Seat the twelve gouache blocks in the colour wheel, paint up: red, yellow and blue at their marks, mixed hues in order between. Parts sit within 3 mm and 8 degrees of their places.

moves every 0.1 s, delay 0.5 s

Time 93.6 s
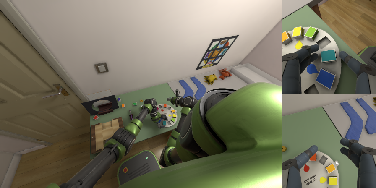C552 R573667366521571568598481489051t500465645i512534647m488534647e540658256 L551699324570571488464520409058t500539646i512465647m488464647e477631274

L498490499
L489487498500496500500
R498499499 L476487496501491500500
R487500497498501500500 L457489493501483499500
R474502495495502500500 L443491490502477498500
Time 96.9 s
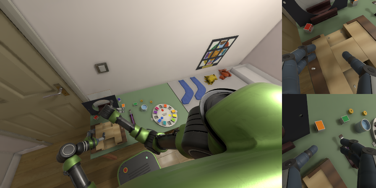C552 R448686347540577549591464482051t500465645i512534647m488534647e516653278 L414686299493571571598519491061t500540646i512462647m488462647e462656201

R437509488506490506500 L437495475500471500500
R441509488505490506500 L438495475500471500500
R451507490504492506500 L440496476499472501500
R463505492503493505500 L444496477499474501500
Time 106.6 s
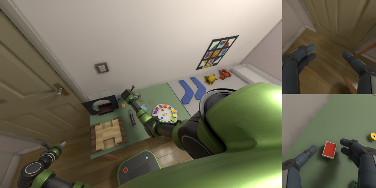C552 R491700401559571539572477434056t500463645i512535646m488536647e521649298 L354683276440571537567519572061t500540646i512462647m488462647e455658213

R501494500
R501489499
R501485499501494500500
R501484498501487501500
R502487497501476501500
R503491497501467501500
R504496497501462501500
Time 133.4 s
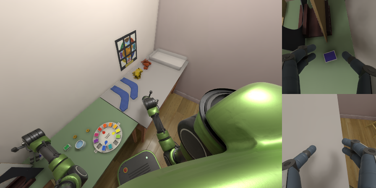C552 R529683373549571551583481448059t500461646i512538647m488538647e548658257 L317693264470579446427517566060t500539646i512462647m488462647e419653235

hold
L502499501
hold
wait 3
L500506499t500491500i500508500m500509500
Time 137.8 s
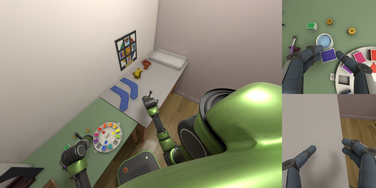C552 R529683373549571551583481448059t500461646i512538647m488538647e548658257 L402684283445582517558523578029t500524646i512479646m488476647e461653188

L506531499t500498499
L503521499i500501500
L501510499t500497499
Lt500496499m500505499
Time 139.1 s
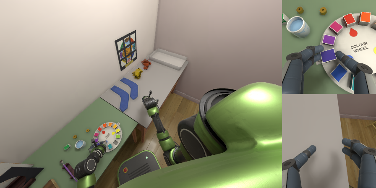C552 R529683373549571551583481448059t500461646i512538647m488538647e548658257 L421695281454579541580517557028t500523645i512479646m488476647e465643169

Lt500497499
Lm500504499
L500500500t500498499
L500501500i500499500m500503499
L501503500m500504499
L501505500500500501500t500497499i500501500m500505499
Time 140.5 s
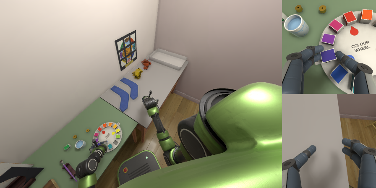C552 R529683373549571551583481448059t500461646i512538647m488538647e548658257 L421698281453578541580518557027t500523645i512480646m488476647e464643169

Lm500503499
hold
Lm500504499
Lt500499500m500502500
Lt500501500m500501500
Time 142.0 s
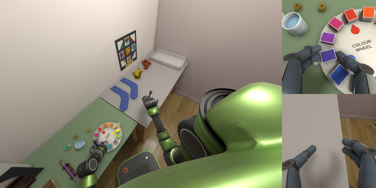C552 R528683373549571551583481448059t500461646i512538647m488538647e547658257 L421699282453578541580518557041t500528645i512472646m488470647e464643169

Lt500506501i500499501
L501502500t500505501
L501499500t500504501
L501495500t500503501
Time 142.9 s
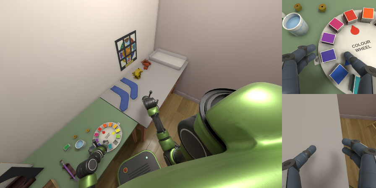C552 R528683373549571551583481448059t500461646i512538647m488538647e547658258 L421698282454579541580518557065t500544645i512462647m488462647e464643169

L449453521499495500500
L446457521499496500500
L445459520500495500500
L443461519500495500500
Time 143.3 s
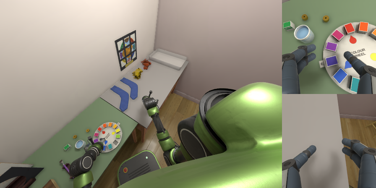C552 R528683373549571551583481448059t500461646i512538647m488538647e547658258 L415683285453579540579518558063t500542646i512462647m488462647e466647176

L442464517500494499500
L439472513500494500500
L436482508500493500500
L439500499500493500500
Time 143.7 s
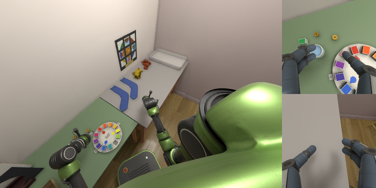C552 R529683373549571551583481448059t500461646i512538647m488538647e548658257 L398668291451579537576518562061t500540646i512462647m488462647e460655198

L448520488500492500500
L462539477501493500500
L475551469501493501500
L486555466501494501500
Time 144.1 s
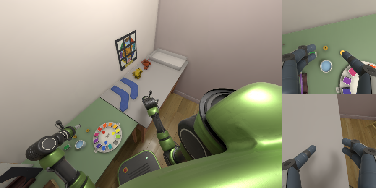C552 R529683373549571551583481448059t500461646i512538647m488538647e548658257 L381659296450580534573517566061t500540646i512462647m488462647e449659213

L493553466
L496548471500497501500
L498541478500498501500
L499536486500498501500
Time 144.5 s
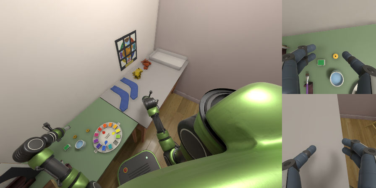C552 R529683373549571551583481448059t500461646i512538647m488538647e548658257 L363668291448580530567517573061t500540646i512462647m488462647e444659217

L500532492
L501525496
L501515498
hold
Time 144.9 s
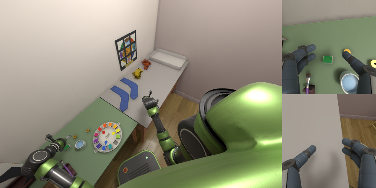C552 R529683373549571551583481448059t500461646i512538647m488538647e548658257 L360684281446579528564517575061t500540646i512462647m488462647e453658213

hold
hold
L501507499t500496500i500504500m500504500
L501514499t500488500i500512500m500512500
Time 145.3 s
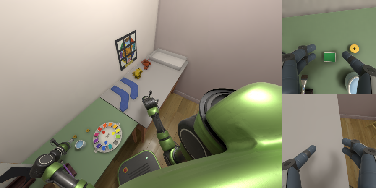C552 R529683373549571551583481448059t500461646i512538647m488538647e548658257 L360694280445579528563517576061t500540646i512462647m488462647e456658211

L501517499t500488500i500512500m500512500
L501515499t500488500i500512500m500512500
L500509499t500496499i500503499m500503500
L501505499t500496500i500504500m500503500
Lt500497499i500503499
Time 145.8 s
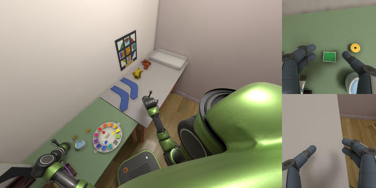C552 R529683373549571551583481448059t500461646i512538647m488538647e548658257 L360695280445579528563517576057t500538646i512464647m488464647e456658211

Lt500493498i500505499m500505499
L500500500t500498500i500501500m500501500
Lt500496499i500502500m500504499
Lt500496499i500502500m500505499
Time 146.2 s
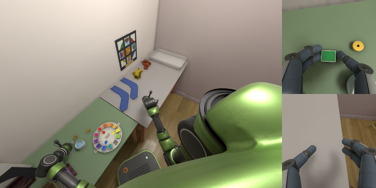C552 R529683373549571551583481448059t500461646i512538647m488538647e548658257 L360700279445579528563517576034t500526646i512475647m488475647e457658211

Lt500495499m500506499
L500496499t500497499m500505499
L501489499m500504500
L503479501500502500500t500499500i500499500
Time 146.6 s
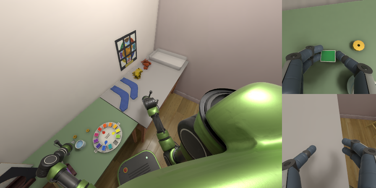C552 R529683373549571551583481448059t500461646i512538647m488538647e548658257 L360700280445579528563517576029t500523645i512478646m488476647e456658211

L507470506500505500500m500503499
L514468515499511500500
L524473525498517501500t500499500i500499500
L535482533498524501500i500499500m500502499
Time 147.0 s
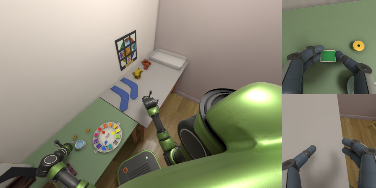C552 R529683373549571551583481448059t500461646i512538647m488538647e548658257 L360700280445579527563517576027t500522645i512480646m488476647e456658211

L544491536498529501500t500499500
L551496535498532500500
L556498531498533500500m500503499
L559499525499533500500t500498499
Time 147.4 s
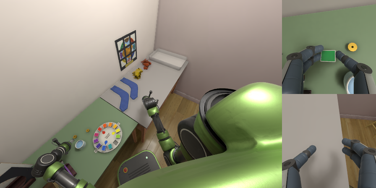C552 R529683373549571551583481448059t500461646i512538647m488538647e548658257 L362692281446579530566517573028t500523645i512479646m488476647e456658211

L562499518499533500500m500503500
L564500510500532500500i500501500
L565500504500531500500t500497499m500504499
L565500498500530499500i500502500
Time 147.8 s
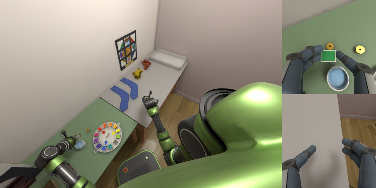C552 R529683373549571551583481448059t500461646i512538647m488538647e548658257 L377688294458579544586520546029t500523646i512479646m488476646e453658211

L564499493500529499500
L564499489500528499500
L564500485501527499500
L563500482501526498500i500499500
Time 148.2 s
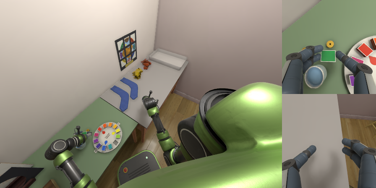C552 R529683373549571551583481448059t500461646i512538647m488538647e548658257 L398688301476580555597521512029t500523645i512479646m488476647e454658207

L562500478501525498500t500498500m500503500
L558499476501524498500
L554499476501522498500
L545502478501519498500
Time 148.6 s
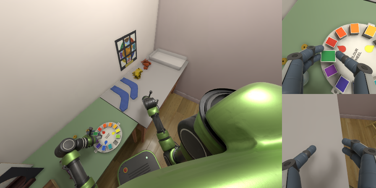C552 R529683373549571551583481448059t500461646i512538647m488538647e548658257 L419688299495580560596521480028t500523645i512480646m488476646e457656200

L533507483500514498500t500499500i500499500m500503499
L521514488500509499500m500502499
L511520494
L505520497i500499500
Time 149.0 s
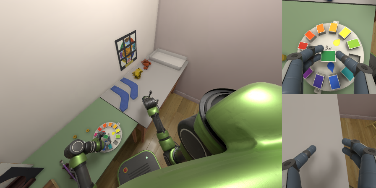C552 R529683373549571551583481448059t500461646i512538647m488538647e548658257 L440688292513579560587520455028t500523645i512479646m488476647e459654191

hold
hold
hold
hold
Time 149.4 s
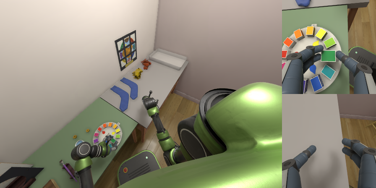C552 R528683373549571551583481448059t500461646i512538647m488538647e547658257 L451690287523579557579519442029t500523646i512479646m488476647e458653186

L500501500500502500500i500501500
L500503500500503500500m500503500
L499505500
L500506500
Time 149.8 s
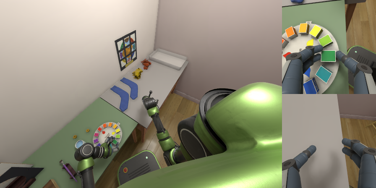C552 R529683373549571551583481448059t500461646i512538647m488538647e548658257 L451695287524579557579519441030t500523646i512478646m488476647e458652186

L500507499m500502499
L500508499i500499500
L500507499
L500505499
L500503499
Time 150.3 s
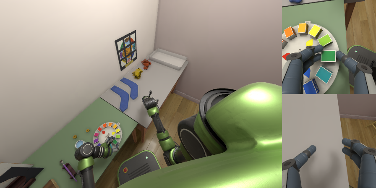C552 R529683373549571551583481448059t500461646i512538647m488538647e548658257 L451696287525579556577519439029t500523646i512479646m488476647e458653187

hold
hold
Li500501500
L500501500t500499500i500501500m500501500
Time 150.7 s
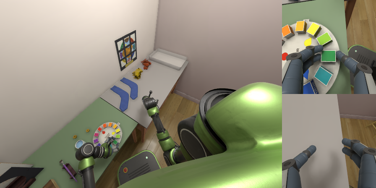C552 R529683373549571551583481448059t500461646i512538647m488538647e548658257 L451698287525579556577519439029t500524646i512478646m488476647e458653187

Lt500501500i500499500m500499500
Lt500503500i500497500m500498500
Lt500504500i500495500m500496500
Lt500506500i500495500m500495500
Lt500516500i500488500m500488500
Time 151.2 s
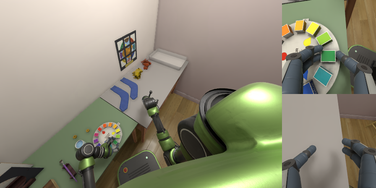C552 R528683373549571551583481448059t500461646i512538647m488538647e547658257 L451699287525578557577519439029t500523646i512478646m488476647e458653187

Lt500520500i500488500
Lt500520500i500490500
L501499499t500506500
Lt500498500
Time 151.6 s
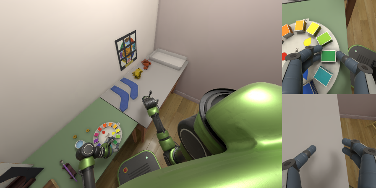C552 R529683373549571551583481448059t500461646i512538647m488538647e548658257 L451699287525579557577519439033t500524645i512475646m488473647e458653187

hold
L500498499t500497500
L500494499t500498500
L500489499
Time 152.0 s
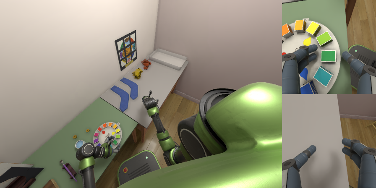C552 R529683373549571551583481448059t500461646i512538647m488538647e548658257 L451699287525579556577519439063t500544645i512464646m488463647e458653187

L499477500502499500500
L498465501503497500500
L496450502506494500500
L495441502508493501500
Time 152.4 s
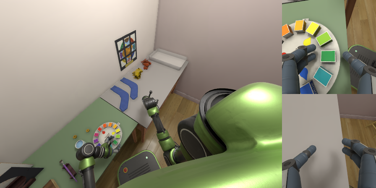C552 R529683373549571551583481448059t500461646i512538647m488538647e548658257 L451699287525579556577519439061t500540645i512462646m488462647e458653187

L495444501508493501500
L496455501507494501500
L498472500
L499486500
